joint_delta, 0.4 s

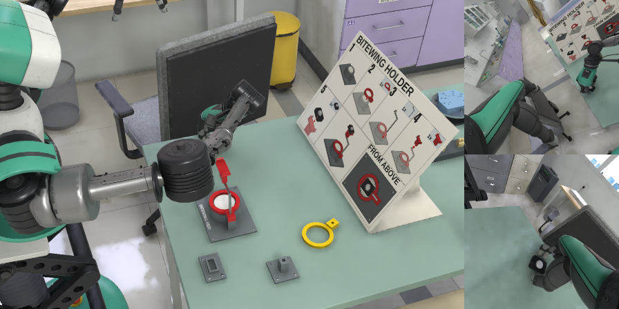R joints 111 21 -106 72 137 -65 -73, 535 20 14, 1 0 -100, -35 94 0, 41, tips 15 18 124, 24 75 125, 6 75 125, -10 40 66, -21 39 60. L joints 121 52 -52 114 88 -115 57, 420 187 335, 0 0 -100, -100 0 0, 96, tips 15 12 123, 21 -106 124, 4 -106 125, -13 -107 122, -28 -104 102. Torso joints 177. Base. Camera 125 -1000 955, 31 68 -67, 91 -41 0

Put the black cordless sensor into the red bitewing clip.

R501500500500498499502495t500503500i500497500m500497500r500500500l500500499 B500500500
